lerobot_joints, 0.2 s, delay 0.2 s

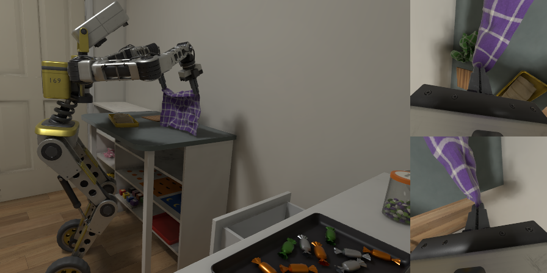R joints 96 35 -74 85 82 -89 -62, 565 -144 1042, 38 15 -91, 85 34 41, 3. L joints 115 34 -94 109 89 -95 5, 454 133 1042, 37 16 -91, -85 -34 -40, 2. Torso joints 352. Base. Camera 161 -1490 1142, 32 92 -23, 95 -31 7
{"right_j1.pos": 95.7, "right_j2.pos": 34.7, "right_j3.pos": -74.0, "right_j4.pos": 85.3, "right_j5.pos": 81.5, "right_j6.pos": -88.6, "right_j7.pos": -61.9, "right_grip.pos": 2, "left_j1.pos": 114.9, "left_j2.pos": 34.3, "left_j3.pos": -94.2, "left_j4.pos": 109.4, "left_j5.pos": 88.9, "left_j6.pos": -95.4, "left_j7.pos": 4.9, "left_grip.pos": 2, "t1.pos": 351.6, "forward.pos": 0.0, "left.pos": 0.0, "turn_left.pos": 0.0}

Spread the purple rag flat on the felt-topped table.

{"right_j1.pos": 92.4, "right_j2.pos": 41.4, "right_j3.pos": -74.3, "right_j4.pos": 96.6, "right_j5.pos": 82.9, "right_j6.pos": -90.5, "right_j7.pos": -57.6, "right_grip.pos": 4, "left_j1.pos": 113.2, "left_j2.pos": 33.8, "left_j3.pos": -94.7, "left_j4.pos": 117.1, "left_j5.pos": 91.8, "left_j6.pos": -93.9, "left_j7.pos": 13.6, "left_grip.pos": 0, "t1.pos": 351.9, "forward.pos": -0.2, "left.pos": 0.0, "turn_left.pos": 0.0}
